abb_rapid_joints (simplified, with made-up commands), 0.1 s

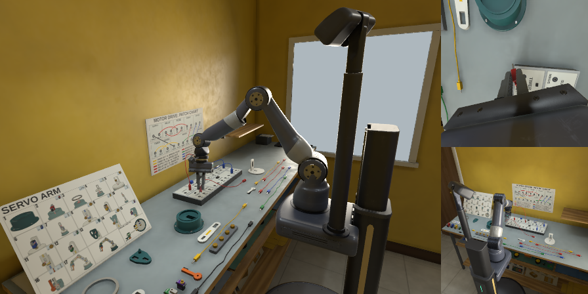R joints -9 44 77 15 62 71, 540 133 96, -7 22 -97, 94 35 1, 11. Torso joints 525. Base. Camera -106 1036 606, 49 -83 -27, -87 -50 -3
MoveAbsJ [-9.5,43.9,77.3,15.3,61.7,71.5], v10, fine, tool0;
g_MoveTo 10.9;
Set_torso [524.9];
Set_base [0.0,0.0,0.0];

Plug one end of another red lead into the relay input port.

MoveAbsJ [-11.8,44.3,73.8,0.9,62.0,72.0], v600, fine, tool0;
g_MoveTo 0.0;
Set_base [0.0,0.1,0.0];
